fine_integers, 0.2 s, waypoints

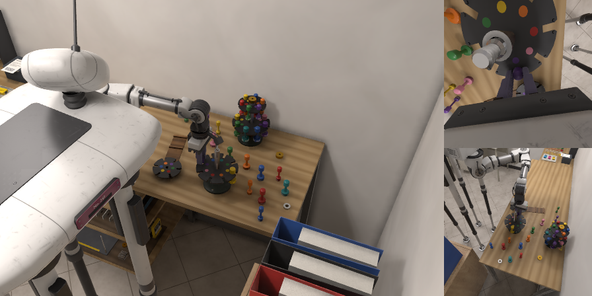R 600 -75 111, 0 0 -100, -100 -9 0, 21. Base. Camera -402 -706 1256, 65 35 -68, 48 -88 0
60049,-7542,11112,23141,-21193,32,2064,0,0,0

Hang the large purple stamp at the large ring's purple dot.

60103,-7913,10730,23139,-21190,73,3764,38,-22,5
